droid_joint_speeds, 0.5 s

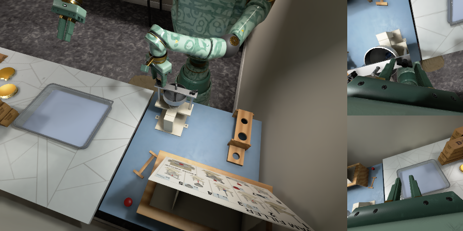R joints 71 61 -40 96 85 -86 -131, 617 -409 435, 76 3 -65, 3 -100 -1, 22. L joints 83 -7 -65 59 113 -133 -95, 527 -48 283, 0 1 -100, -39 -92 -1, 52. Torso joints 357. Base. Camera 1012 208 875, -49 -17 -85, -41 91 5

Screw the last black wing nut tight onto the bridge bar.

[0.00, 0.00, 0.00, 0.00, 0.00, 0.00, 0.00, 0.80, -0.01, 0.00, 0.00, 0.00, -0.02, 0.01, -0.01, 0.89, 0.000, 0.000, 0.000, 0.000]
